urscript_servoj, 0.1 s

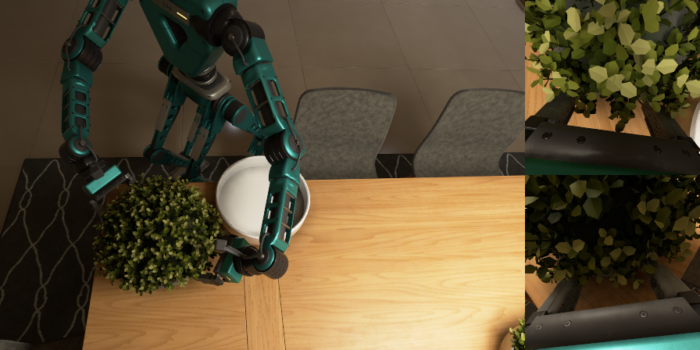R joints 65 -13 -80 38 -69 43 -68, 510 246 803, 0 82 -57, 100 3 5, 94. L joints 34 56 -12 45 -79 95 -102, 465 491 809, 28 -71 -65, -95 -32 -6, 94. Torso joints 133. Camera 662 735 1711, -46 -28 -84, -64 76 9
servoj([1.1351, -0.2223, -1.3986, 0.6719, -1.1996, 0.7512, -1.1792]) # right
rq_move(0) # right
servoj([0.5888, 0.9825, -0.2077, 0.7892, -1.3752, 1.6601, -1.7774]) # left
rq_move(0) # left
set_torso([0.133])

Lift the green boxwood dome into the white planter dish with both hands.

servoj([1.1826, -0.2042, -1.4165, 0.7600, -1.2139, 0.7329, -1.0740]) # right
servoj([0.5868, 1.0086, -0.1956, 0.8634, -1.3429, 1.6864, -1.7151]) # left
